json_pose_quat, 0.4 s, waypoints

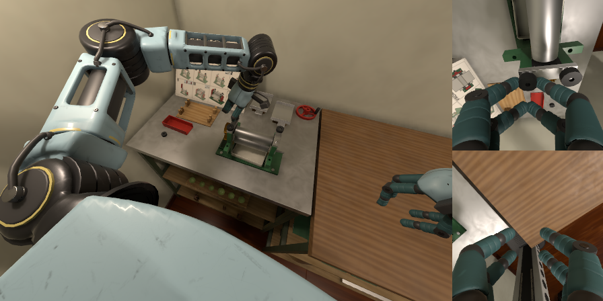R 371 -265 214, 0 0 -100, -51 -86 0, 32, tips 19 -24 131, 19 24 131, -19 24 131, -19 -25 131. L 498 217 178, 1 32 -95, -100 3 0, 18, tips 19 17 130, 19 -17 131, -19 -5 126, -19 5 126. Base. Head 29 56. Camera 117 33 561, 49 27 -83, 48 -88 0
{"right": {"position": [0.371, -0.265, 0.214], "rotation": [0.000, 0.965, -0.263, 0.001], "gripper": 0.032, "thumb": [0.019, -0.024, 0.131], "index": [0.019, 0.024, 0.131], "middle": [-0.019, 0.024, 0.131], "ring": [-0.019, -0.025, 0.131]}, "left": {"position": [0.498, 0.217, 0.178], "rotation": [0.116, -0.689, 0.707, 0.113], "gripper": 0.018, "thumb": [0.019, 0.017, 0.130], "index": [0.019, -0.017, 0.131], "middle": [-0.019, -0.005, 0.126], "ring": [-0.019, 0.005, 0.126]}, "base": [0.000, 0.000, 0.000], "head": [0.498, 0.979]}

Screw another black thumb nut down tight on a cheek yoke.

{"right": {"rotation": [0.000, 0.965, -0.263, 0.002], "thumb": [0.019, -0.025, 0.131], "middle": [-0.019, 0.025, 0.131]}, "left": {"position": [0.510, 0.211, 0.178], "rotation": [0.155, -0.352, 0.921, 0.059], "gripper": 0.003, "thumb": [0.019, 0.000, 0.123], "index": [0.019, 0.010, 0.118], "middle": [-0.019, 0.007, 0.119], "ring": [-0.019, -0.007, 0.119]}, "head": [0.497, 0.979]}
